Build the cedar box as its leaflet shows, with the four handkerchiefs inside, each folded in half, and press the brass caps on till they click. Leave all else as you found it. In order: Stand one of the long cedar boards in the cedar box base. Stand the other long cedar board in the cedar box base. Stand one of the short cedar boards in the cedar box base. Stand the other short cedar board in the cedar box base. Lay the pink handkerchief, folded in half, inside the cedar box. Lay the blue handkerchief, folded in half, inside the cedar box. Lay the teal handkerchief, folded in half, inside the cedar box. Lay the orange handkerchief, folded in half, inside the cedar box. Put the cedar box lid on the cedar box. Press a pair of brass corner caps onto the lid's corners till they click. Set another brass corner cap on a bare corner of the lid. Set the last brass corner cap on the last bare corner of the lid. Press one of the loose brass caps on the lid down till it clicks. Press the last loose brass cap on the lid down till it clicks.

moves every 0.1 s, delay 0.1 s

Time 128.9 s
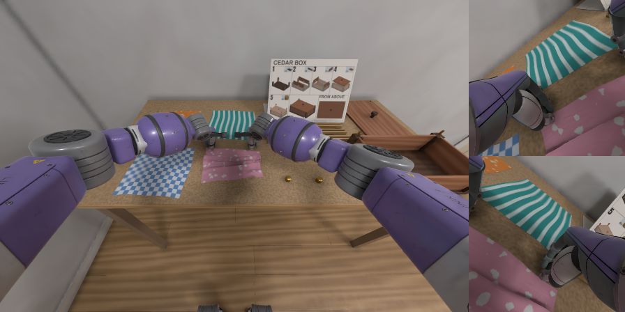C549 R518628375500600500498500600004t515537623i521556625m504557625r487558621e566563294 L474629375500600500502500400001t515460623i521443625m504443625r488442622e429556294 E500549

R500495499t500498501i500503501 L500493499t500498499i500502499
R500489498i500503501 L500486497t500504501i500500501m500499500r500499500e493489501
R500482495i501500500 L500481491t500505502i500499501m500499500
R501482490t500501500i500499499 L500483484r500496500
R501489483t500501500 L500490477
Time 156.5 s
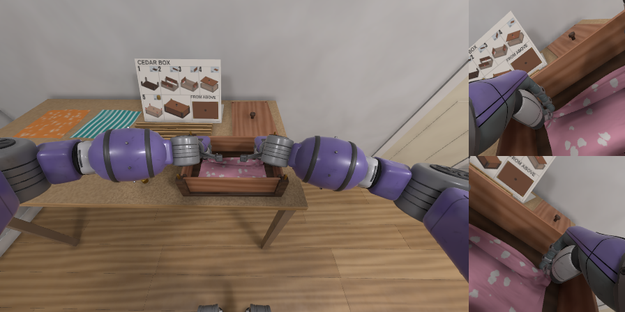C549 R523617349500599515500485599000t514550620i522552624m503556625r488550621e590564282 L473617349500599515500515401000t515454621i523445625m504447624r488449622e408552284 E500549

R500508506502500500500 L501508506501500500500
R500508507 L501508506
R500509506 L500508506501500500500
R500509506501500500500 L499508506
R500507504 L500507505501500500500
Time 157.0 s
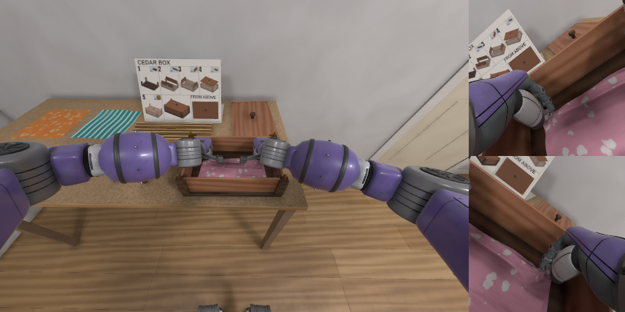C549 R523622352500599517500483599000t514550620i522552624m503556625r488550621e588567282 L473622352500599517500517401000t515454621i523445625m504447624r488449622e410555285 E500549

R500505503 L500505503
L500503502
L500501501
hold
hold
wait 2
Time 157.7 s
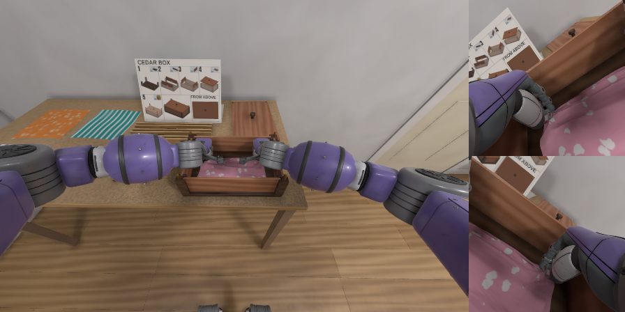C549 R523623353500598517500483598000t514550620i522552624m503556625r488550621e587567282 L473623353500598517500517402000t515454621i523445625m504446624r488449622e410556285 E500549

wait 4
Rt504513493i498489495m501493496r499501500 Lt502483492i497513494m501504498r500498500
Rt502499500i499499499m501500498r499507501 Lt501498499i498503498m501497500r500493500
Rt501484504i500509501m501506500r500507500 Lt500512503i499494500m500492502r500490500
Rt501480504i500510501m501507500r500511500 Lt500516503i500492500m500491501r500490500
Rt502481504m500506501 Lt500516503i500492501m500493501
Rt501492501i499504500r500506500 Lt500508501i500496500m500497500
Rt500497501m500501500 Lt500502500i500499500
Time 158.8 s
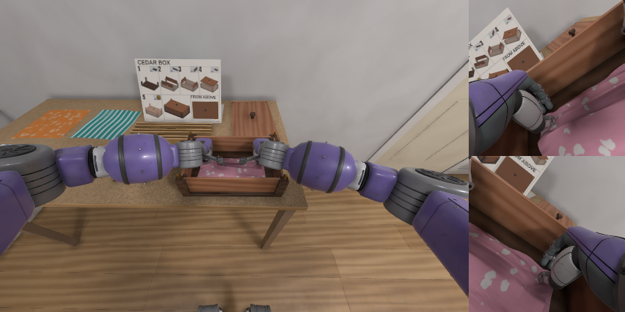C549 R523623353500598517500483598016t515532624i522563625m504563625r487562622e587567282 L473623353500598517500517402017t515469624i521437625m504437625r488437622e410556285 E500549

hold
hold
R500496500e502495502 L500495499
R501490500t500498500 L500489499
R500481499t500499500 L500481499e496488502
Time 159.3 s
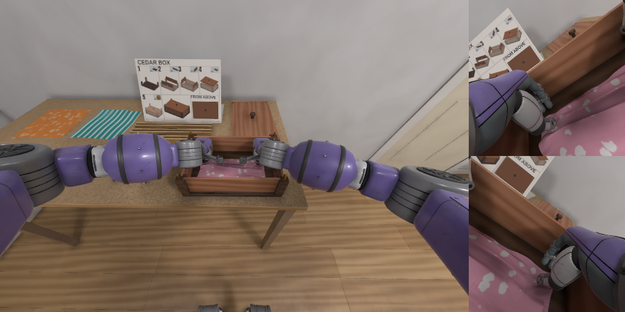C549 R523620353500598517500483598019t515530625i521563625m504564625r487564622e588565282 L473620353500598517500517402018t515469624i521436625m504436625r488437622e410555285 E500549

R499476498 L501477498e495486502
R500474498499500500500t500501500 L500475497499500500500e495485502
R500475497497500500500 L500475497497500500500
R500475496495500500500 L500475497496500500500
R500474496495500500500 L500474496495500500500
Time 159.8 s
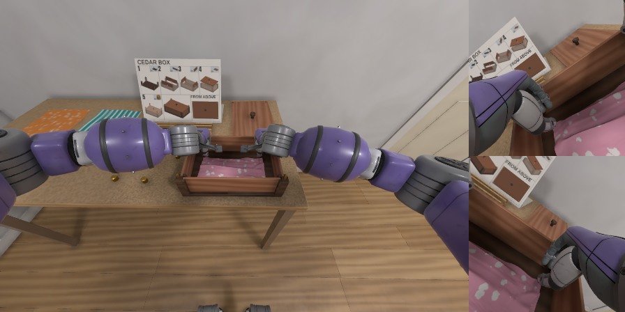C549 R523607351500599514500486599018t515530625i521563625m504564625r487564622e590560284 L473608351500599514500514401018t515470624i521436625m504436625r488437622e407547286 E500549

R500476496496500500500 L500475496495500500500
R499475496496500500500e501484505 L500475496495500500500
R500475496495500500500 L500475496495500500500
R500474496495500500500 L500474496496500500500
R500476496495500500500 L500477496495500500500
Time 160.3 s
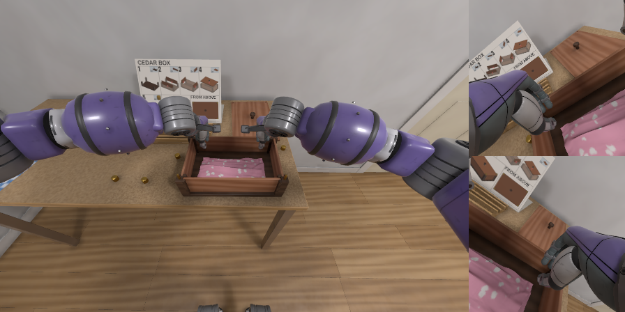C549 R523595349500600506500494600018t515530625i521563625m504564625r487564622e591553287 L473595349500600506500506400018t515470624i521436625m504436625r488437622e406540286 E500549

R499476497496500500500 L500476496496500500500e500484502
R499480497496500500500 L500480497496500500500
R500486497 L500486498
R500492499499500500500 L500493499
hold
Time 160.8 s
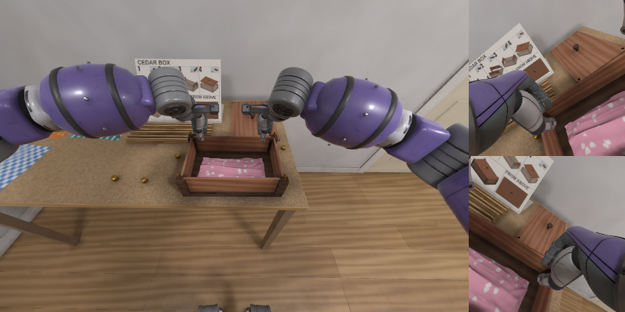C549 R523586347500600500500500600018t515531625i521563625m504564625r487564622e590548289 L473586347500600501500501400018t515470624i521436625m504436625r488437622e406534287 E500549

L500499500
hold
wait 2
Rt504502500i501505501
Rt528514497i502523502m499513504r500505502
Rt546531484i504555492m499546503r498527503
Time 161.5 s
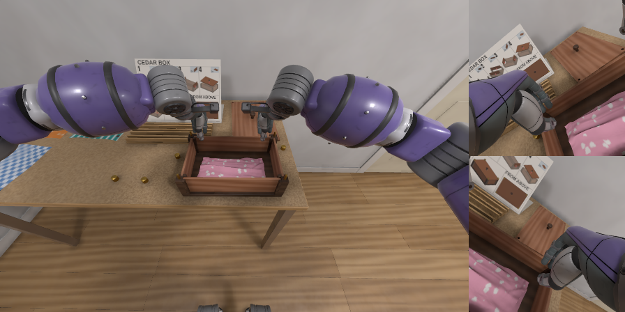C549 R522585347500600500500500600019t518532625i521567626m504564625r487564622e590548289 L473585347500600501500501400018t515470624i521436625m504436625r488437622e406534287 E500549

Rt544547468i504561480m500572489r496555495
Rt519554458i503547476m501565479r496565480
Rt497544463i502524483r497549475
Rt487526479i501511491m501514489r499522485
Rt491509494i499501500m500503497r500506495
